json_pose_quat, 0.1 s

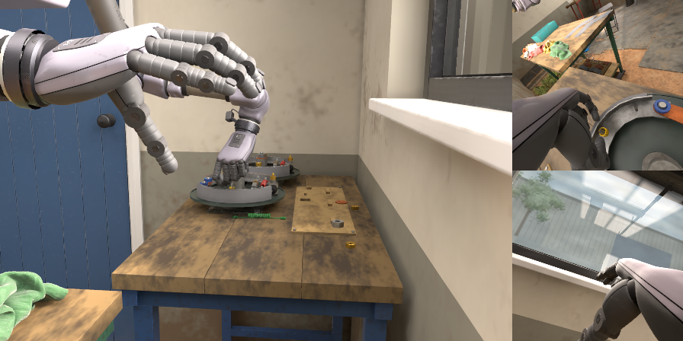R 381 -256 310, 70 26 -67, 71 -17 68, 96, tips 15 -12 123, 26 105 124, 5 106 125, -16 106 122, -40 102 103. L 281 503 83, 5 24 -97, 47 85 23, 16, tips 16 -25 108, 23 -68 109, 5 -44 73, -11 -40 65, -27 -37 59. Base. Camera 473 -675 346, -11 98 -19, 99 11 0
{"right": {"position": [0.381, -0.256, 0.310], "rotation": [0.158, 0.666, 0.625, 0.377], "gripper": 0.096, "thumb": [0.015, -0.012, 0.123], "index": [0.026, 0.105, 0.124], "middle": [0.005, 0.106, 0.125], "ring": [-0.016, 0.106, 0.122], "little": [-0.040, 0.102, 0.103]}, "left": {"position": [0.281, 0.503, 0.083], "rotation": [0.006, -0.246, -0.962, -0.121], "gripper": 0.016, "thumb": [0.016, -0.025, 0.108], "index": [0.023, -0.068, 0.109], "middle": [0.005, -0.044, 0.073], "ring": [-0.011, -0.040, 0.065], "little": [-0.027, -0.037, 0.059]}, "base": [0.000, 0.000, 0.000]}

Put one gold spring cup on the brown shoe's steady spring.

{"right": {"rotation": [0.157, 0.665, 0.625, 0.377]}, "left": {"position": [0.326, 0.472, 0.081], "rotation": [0.001, -0.116, -0.982, -0.150], "thumb": [0.015, -0.024, 0.108], "index": [0.022, -0.068, 0.110], "middle": [0.005, -0.044, 0.074], "ring": [-0.011, -0.040, 0.066]}}
